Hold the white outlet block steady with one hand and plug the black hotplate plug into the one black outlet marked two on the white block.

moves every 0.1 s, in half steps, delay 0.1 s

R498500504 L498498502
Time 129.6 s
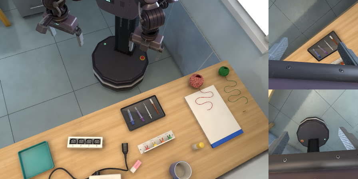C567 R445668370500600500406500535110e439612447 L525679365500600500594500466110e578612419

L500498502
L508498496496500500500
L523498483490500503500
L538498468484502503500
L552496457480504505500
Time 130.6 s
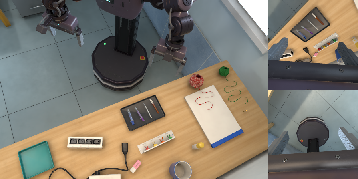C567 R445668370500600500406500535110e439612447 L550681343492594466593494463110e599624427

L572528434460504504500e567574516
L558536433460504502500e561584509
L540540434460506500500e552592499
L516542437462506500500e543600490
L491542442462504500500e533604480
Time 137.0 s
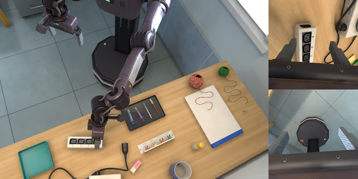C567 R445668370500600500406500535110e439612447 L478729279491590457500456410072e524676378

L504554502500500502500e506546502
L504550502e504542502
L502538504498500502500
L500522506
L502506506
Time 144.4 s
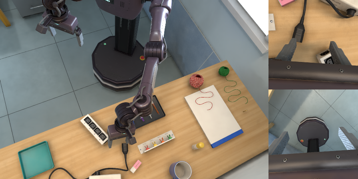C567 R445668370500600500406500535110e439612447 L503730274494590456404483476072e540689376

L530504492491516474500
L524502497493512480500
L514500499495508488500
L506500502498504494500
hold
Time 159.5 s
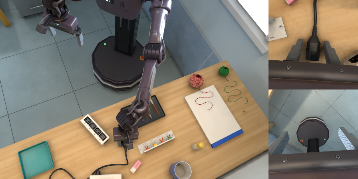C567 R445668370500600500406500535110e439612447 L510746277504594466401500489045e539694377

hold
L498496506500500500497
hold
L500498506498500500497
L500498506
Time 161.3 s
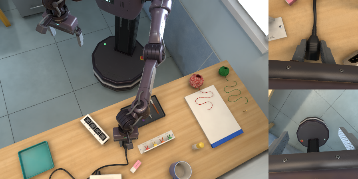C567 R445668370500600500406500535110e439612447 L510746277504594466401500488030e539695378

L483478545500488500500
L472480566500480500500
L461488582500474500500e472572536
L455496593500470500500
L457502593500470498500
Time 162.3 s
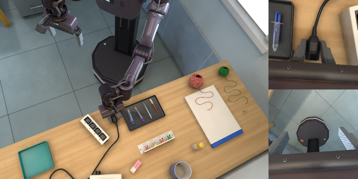C567 R445668370500600500406500534110e439611446 L495745307514595472411499455030e528720393

L500504506529500512500
L498502506533500514500
L500500506535498516500
L500500506535498516500
L500500508533500516508
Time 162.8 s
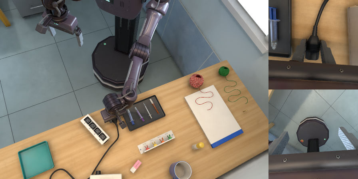C567 R445668370500600500406500535110e439611447 L495746307500600500411500455030e523707386

L500498508529500516500
L500498506523500513500
L500498508514500507500
L502498508506498504500
hold
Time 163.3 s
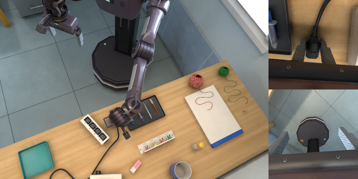C567 R445668370500600500406500535110e439611447 L495746308490597520411500455030e527697381

hold
hold
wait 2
R500502500498498498468 L498484508500500500490
R502506494496496496500e484504497 L498470506500502502500
R501514488494490494500 L494462506494506506500
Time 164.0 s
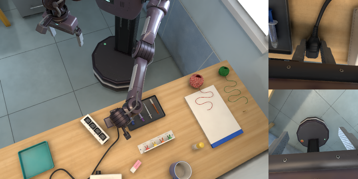C567 R445669369501600499406501534110e437611447 L495744308489597520411499455030e526696381

R503518482492486492500 L490460507489510511500
R505522474487484491500 L488468505483514517500
R506526470485482489500 L488476503479516519500
R508528467485482489500 L488482501477518519500
R508526467483480489500 L486482501475518519500
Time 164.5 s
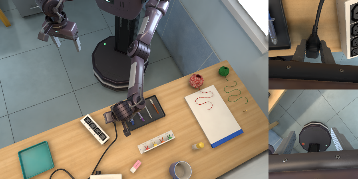C567 R446675361510599490402511519078e423616444 L492736307477597508407481468029e520703385

R508526465483480489500 L486482501475518519500
R506526468483482489500 L486482501473518518500
R506528468481482491500 L488484501471518516500
R508528467481482491500 L488484501471516516500
R508528467481482491500 L486484499471516516500
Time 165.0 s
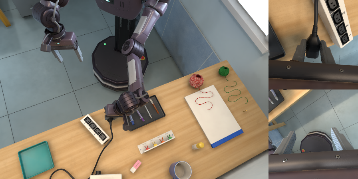C567 R449683351522595478402522498078e411623442 L489733306461591488409460492029e513708391

R508530465482482493500 L488484499471516514500
R508532465480482493500 L488484501469516512500e493526520
R506532466480482493500 L488484501469516512500e495532524
R506532468480482493500 L488486501467516512500e501532524
R506532468480482493500 L488486501465514512500
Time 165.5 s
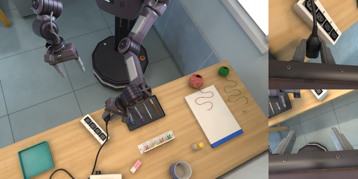C567 R451692341533588466406526477078e403632439 L485729305448580471415451519029e510714398

R508534467480484493500 L488488501467512510500
R508534465480484495500 L490488501467512510500
R506534468478484495500 L492488500464512508500
R506536468478486495500e491536484 L492488500462512508500
R508536467478486495500 L490490503462510508500
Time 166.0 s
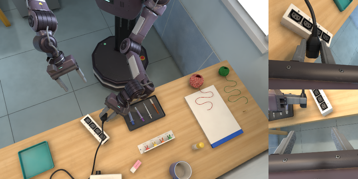C567 R453702331544578456413525457078e399641436 L482727304438564454422455544029e516725404

R508536467476486497500 L490490503462508506500
R506538468476486497500 L492488500460508506500e558548531
R506538468476486495500 L492488500460506506500e556544531
R506538468476488497500 L492492502460506504500e546538535
R506540470476488497500 L490492503460504504500e552534533
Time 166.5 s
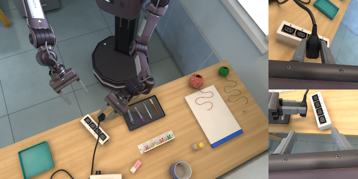C567 R455714320553566447421516441078e397653431 L479726303432543441428470562029e528737413

R506540468476488497500 L492490502460502504500e562530529
R506540470476488499500 L492494502460502504500e563524522
R504536472478490499500 L492496500462502504500e553516519
R503528478482494499500 L494496500466500502500e543510516
R503518486488496499500 L496494502472500502500
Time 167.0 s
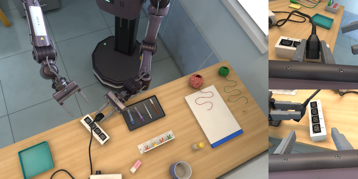C567 R457725311560553441428503430078e400665426 L476725303430519431429492570029e543743420

R502510492492498498500 L498494504482500501500e520502505
L498496504490500501500
hold
L500494504
R500498504
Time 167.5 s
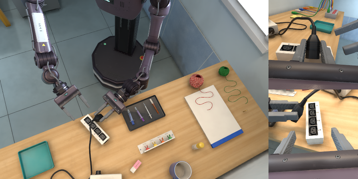C567 R457727309561550439429500429078e400668425 L476725303430512429429500570029e546744421

hold
hold
R500496506
hold
hold
hold
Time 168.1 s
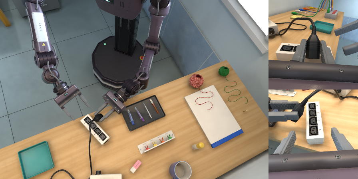C567 R457727309561550439429500429078e400668426 L476725303430511429429500570029e546744421

R498494500498502500460 L500496500498502502500e509496487
R496492496498504498460 L498494500498504502500e515494483
R493486488496508498460 L496492496498506500500e517490477
R489484481496514498500 L494492494498506500500e516486471
R487480475496518496500 L492492492498508500500e514484467
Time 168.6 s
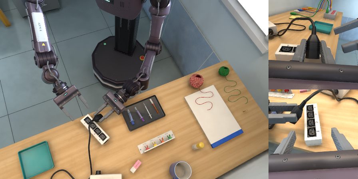C567 R456725307559548435426499433071e401668425 L475724302428511431431500572029e550742417

R486476471494520496460 L489490489498512500500e514478461
R484474467492522494460 L489490487500514500500e512474455
R484474467492522494462 L489490487500514500500e510474455
R484476469492520494500 L487490487498514500500e504474458
R488476469492518496500 L487490487498514500500
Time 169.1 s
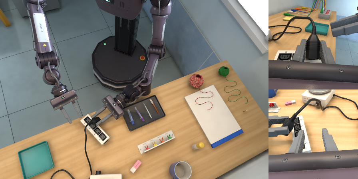C567 R452719297547541422414499448038e403669424 L472723298422512439439500579029e553736407

R494484470494514496500 L487490487498514500500
R501490474496510498500 L487490487498514500500
R509494477498506498500 L487490489500514500500
R513496479 L487488489500514502500
R515500481 L487490489498514502500
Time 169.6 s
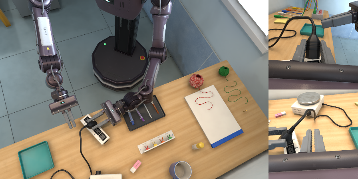C567 R452716289540537416410500457000e410672420 L468721294415512450449500586029e551728397

R515502481 L489492491498512500500
R513502485 L492490492498510500500
R509500489 L492490496498508500500
R506498494 L492494500500506500500e501474480
R504498500 L496496502500504500500e505478484
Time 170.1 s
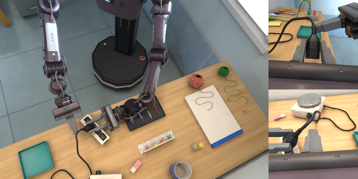C567 R456717283540537416410500457000e418675417 L466720290410511457457500590029e551721391

R502498504 Le501484488
L498496504
hold
hold
hold
hold
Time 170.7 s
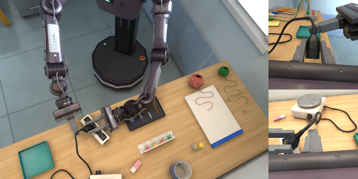C567 R456717282540537416410500457000e419676416 L466719290410512458458500591029e552720390

R498496506
hold
R496496506
hold
R498496506
hold
L496496504
L492496502
L486496501e497486488
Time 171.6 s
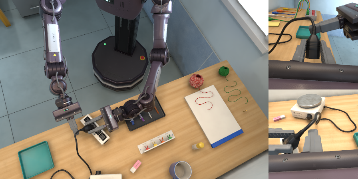C567 R456717283540537416410500457000e419675417 L465719290410512458458500591029e551720390

L484498499e497482486
L486500499e493482486
L484504499e491484488
L484508499e489484487
L482510497500500498500e487482487
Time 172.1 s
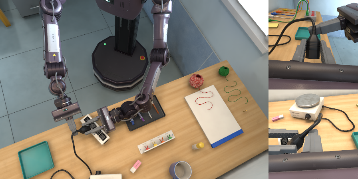C567 R455718282539538416409500458000e419676417 L462720288410510459458500591029e551717388

L482510497e485480487
L480510497e483478485
L480510497e481478485
L480510497e481478485
L482510499
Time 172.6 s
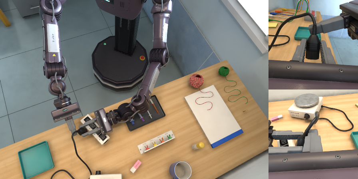C567 R454718282538538416409500459000e419675417 L458723287410510458458500591030e550715386

L484510499
hold
hold
hold
hold
hold
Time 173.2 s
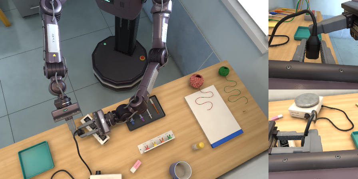C567 R455718282538538416409500459000e419676416 L457723286410510458458500591029e549714386

L492504504
hold
R515492511
R519492513
R523490513
R525490515
R525490515
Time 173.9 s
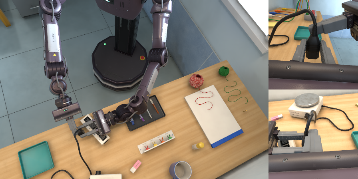C567 R455718283537538415409499459000e418675417 L457724286410510458458500591029e549714386

hold
hold
R525490515
R529490516
R531490516
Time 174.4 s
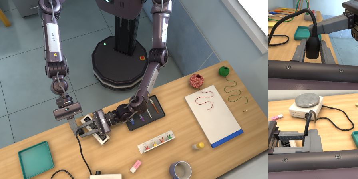C567 R456718283537538415408498460000e418675417 L457724286410510459458500591029e549714386

R531490516
R529490516
hold
hold
R521492513
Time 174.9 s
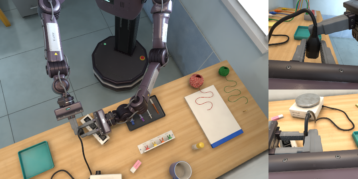C567 R457718283536538415408498460000e417674417 L457724286410510459458500591029e549714386

R513492509
R498490508
R485488511
R474480528e469484512 Le488490495
R466478542
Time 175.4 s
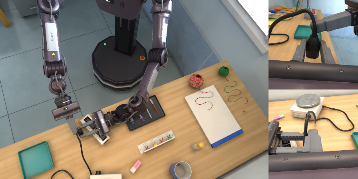C567 R453716285539537416409499458000e413672419 L456725286410512458458500591029e548714385

R472480540
R484486531
R493492516
hold
R500498504
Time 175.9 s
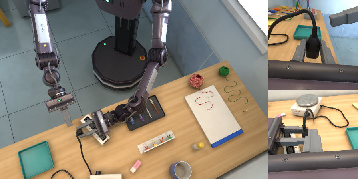C567 R449713291540537416410500457000e405668423 L456724286410512458458500591029e548713385

hold
R498498506500500500540
R503504510500496502540
R505512518502492502540
R512526529506486504540
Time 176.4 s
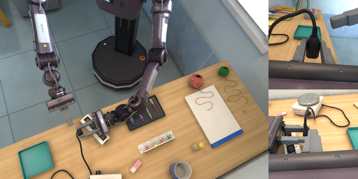C567 R450715293542538418411500455000e404669423 L456724286410512458458500591029e548713385

R516536541508480506540
R519542549508476506540
R519546551508474506540
R519544549508474506539
R518538543506476504500e506510496
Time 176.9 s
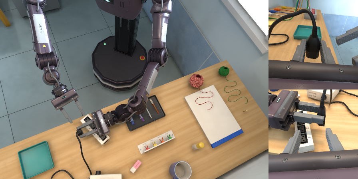C567 R455727304556547432423499436068e401670425 L456724286410512458458500591029e548713385

R514528533504482504500
R509516524504490502500
R505506514502494500500
hold
hold
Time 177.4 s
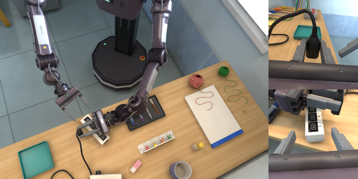C567 R457732309562550439430500429078e401670425 L456724286410512458458500591029e548714385

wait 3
R500496502
hold
R500498502
hold
hold
R502504502500500500494
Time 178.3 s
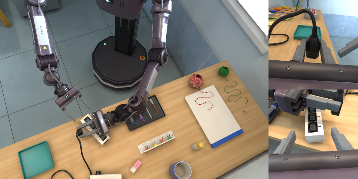C567 R457732309562550439430500429078e401671425 L456724286410512458458500591029e548714385

R504514498
R510526491500502502500
R515534485
R521530481
R521520481
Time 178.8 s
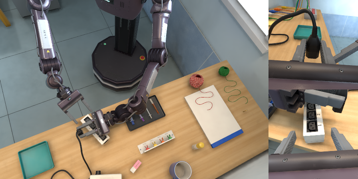C567 R460738306561551439429500429072e408677421 L456724286410512458458500591029e548714385

R517510487
R510504493
R504500500
R500498502
hold
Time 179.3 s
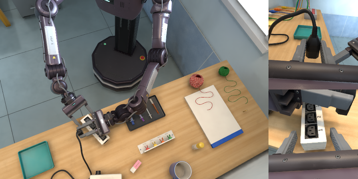C567 R463741302561551439429500429072e412679419 L456724286410512458458500591029e548714385

hold
R500496506500500500460
R498496506500500500460
R498498504500500500460
R498498504
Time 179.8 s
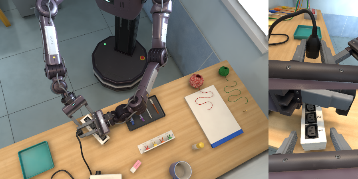C567 R463741302561551439429500429071e412679419 L456724286410512458458500591029e548714385

hold
R498496504498500500460
R498496504498500500490
R498496504500500500490
R500496504500500498490
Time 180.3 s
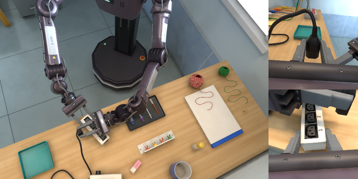C567 R463741302561551439429500429050e412679419 L456724286410512458458500591029e548714385

hold
hold
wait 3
R496496502498504500500
R490496499498508500500
R481494491498516498500
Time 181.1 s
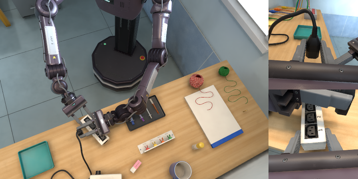C567 R463741301559551437427499431050e412679419 L456724286410512458458500591029e548714385

R477494485500524498500
R475494483500528498500
R475494481498528500500e512502493
R475498483498526500500e516504491
R481498487498522498500
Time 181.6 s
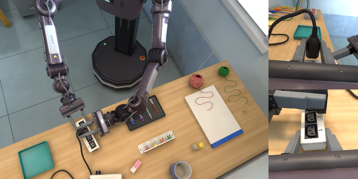C567 R456741296542551424412500452050e412678419 L456724286410512458458500591029e548713385

R488498493498514498500
R492498500498506500500
hold
hold
hold
hold
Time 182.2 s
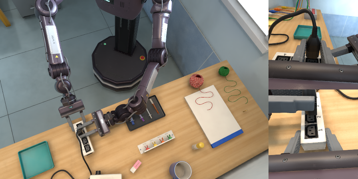C567 R454741294537550421409500458050e412679419 L456724286410512458458500591029e548713385

R498500504
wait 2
L500498506
L500502506
L502508506496500500500
L502510508
L502508508e504498498
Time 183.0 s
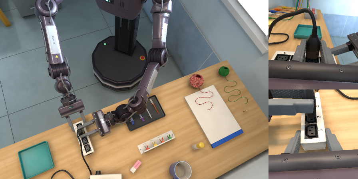C567 R454741294537550421409500458050e412679419 L457726286410511458458501591029e549714386

L502504506e504494496
L500500506e498494496
Le496492496
hold
hold
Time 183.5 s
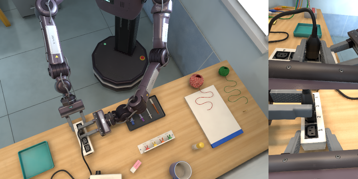C567 R454741294537550421409500458050e412679419 L457727287410511458458501591029e550714386

L498498504498500502500
L498498502
L498502502
L498504504
L498508504
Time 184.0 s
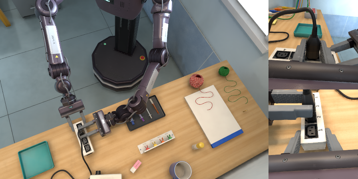C567 R454741294537550422409500458050e412679419 L457728286410510458458501591029e550714386

L498508504
L498508504
L500510504
hold
hold
